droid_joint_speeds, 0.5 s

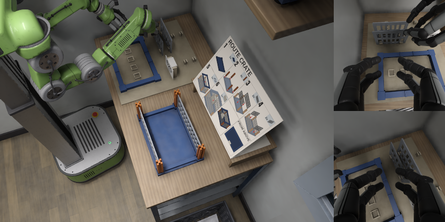R joints -10 -15 79 50 59 -110 80, 568 -13 195, 29 46 -84, 86 -51 3, 27, tips 18 -22 146, 18 21 145, -18 21 145, -18 -21 145. L joints -17 -58 86 88 28 -95 120, 475 82 201, 58 -16 -80, -26 -96 0, 35, tips 18 25 146, 18 -26 146, -18 -25 146, -18 25 146. Torso joints 733. Base. Camera 145 -967 1268, 22 42 -88, 87 -50 -2

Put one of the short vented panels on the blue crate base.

[-0.01, 1.09, -0.78, -0.70, 0.10, 0.04, -0.74, 0.72, 0.000, -0.026, 0.008, 0.000, 0.039, 0.014, 0.000, 0.037, 0.014, 0.000, -0.038, 0.014, -0.01, -0.02, 0.00, 0.02, -0.01, 0.00, 0.00, 0.72, 0.000, 0.000, 0.000, 0.000, 0.000, 0.000, 0.000, 0.000, 0.000, 0.000, 0.000, 0.000, 0.000, 0.000, 0.000, 0.000]
